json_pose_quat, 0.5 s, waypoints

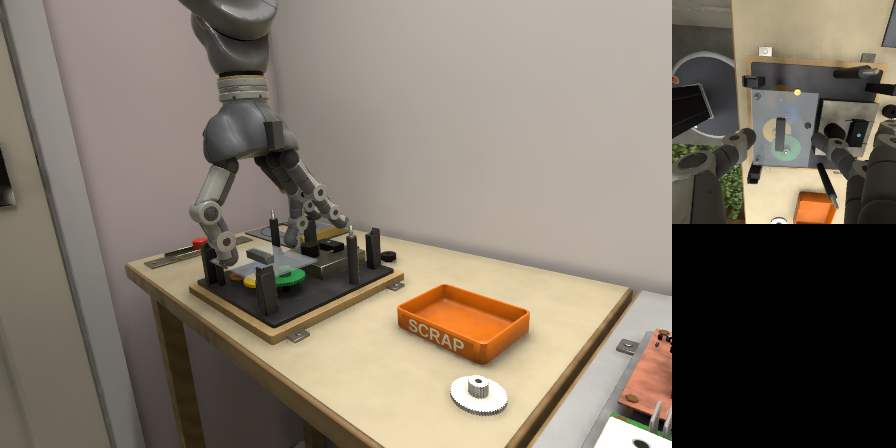R 490 -7 883, 0 0 -100, 98 -21 0, 74, tips 0 -50 176, 30 122 160, 0 48 178, -30 117 163. Camera 138 -383 1028, 79 56 -25, 57 -82 -7
{"arm": {"position": [0.490, -0.007, 0.883], "rotation": [0.001, -0.779, -0.628, 0.000], "gripper": 0.074, "thumb": [0.000, -0.050, 0.176], "index": [0.030, 0.122, 0.160], "middle": [0.000, 0.048, 0.178], "ring": [-0.030, 0.117, 0.163]}}

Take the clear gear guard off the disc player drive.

{"arm": {"position": [0.491, -0.007, 0.877], "rotation": [0.001, -0.779, -0.628, -0.001], "index": [0.030, 0.126, 0.156], "middle": [0.000, 0.047, 0.178], "ring": [-0.030, 0.123, 0.158]}}
